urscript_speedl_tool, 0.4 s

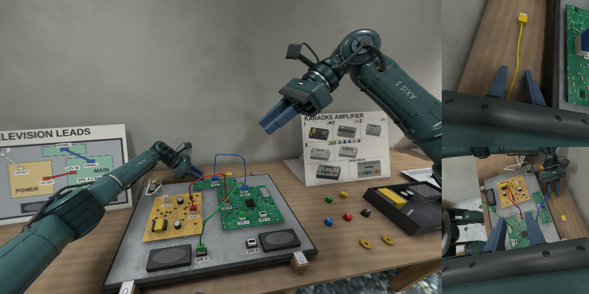R 112 134 333, -71 70 -5, -6 1 100, 33. L -91 446 504, 71 69 11, 14 1 -99, 28. Base. Camera 461, 0 51 86, 100 0 0

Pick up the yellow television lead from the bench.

speedl(in_tool([0.000, 0.000, 0.000, 0.00, 0.00, 0.00]), a=5) # right
rq_move(179) # right
speedl(in_tool([0.007, 0.000, -0.007, 0.00, 0.00, 0.00]), a=5) # left
rq_move(255) # left
set_base([0.000, 0.000, 0.000])
